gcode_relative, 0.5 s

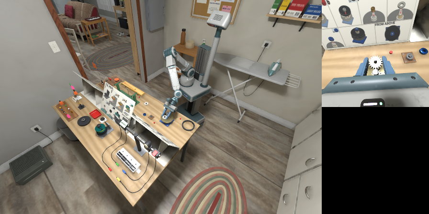R 577 310 911, 72 19 -67, 25 -97 0, 38. Base. Camera 1014 924 1811, -38 -58 -72, -84 55 -1

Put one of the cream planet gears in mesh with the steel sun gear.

G91 G1 X0.3 Y0.5 Z-3.2 A0.0 B0.0 C0.0 S27.8
